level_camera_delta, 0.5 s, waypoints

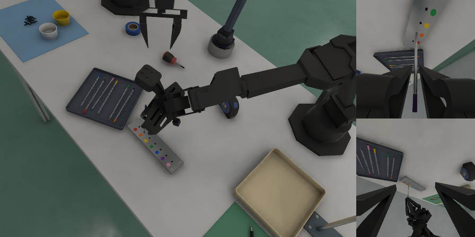R 18 544 603, 5 82 -58, 100 1 10, 66. L -12 597 385, -54 79 28, -48 -2 -88, 13. Camera 713, 11 84 53, 99 -14 0

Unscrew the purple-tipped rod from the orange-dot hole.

R500500500500500500500 L504485500504567504500
